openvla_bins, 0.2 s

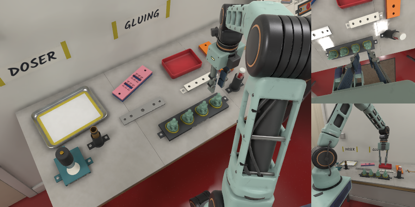R 213 -68 944, 2 58 82, 85 -44 29, 32. Base. Camera 906, 1 -54 -84

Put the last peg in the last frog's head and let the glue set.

122 128 124 128 128 128 123 128 128 128
